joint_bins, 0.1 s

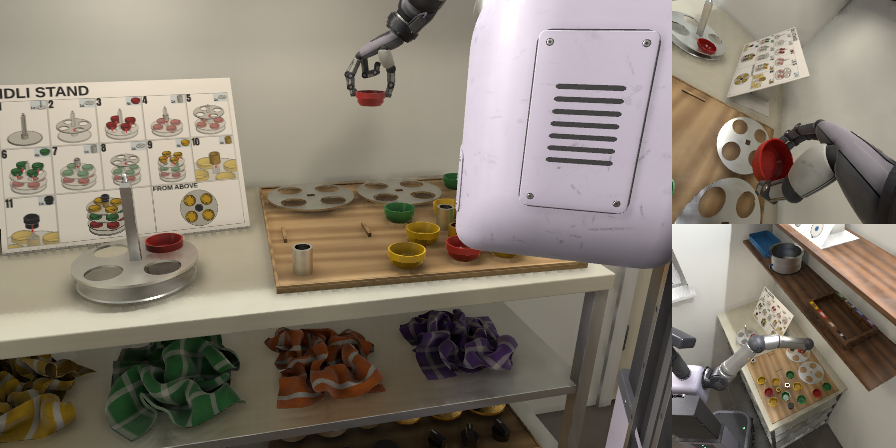R joints 155 39 -62 73 49 -59 -94, 352 -601 243, 0 0 -100, 100 2 0, 55, tips 12 7 104, 19 74 105, 5 74 105, -8 34 52. Torso joints 796. Base. Camera 91 471 384, 28 -89 -35, -95 -30 0

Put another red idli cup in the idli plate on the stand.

126 122 140 138 129 137 126 126 128 128 128 128 128 128 128 128 128 128 128 128 128 128 128 128
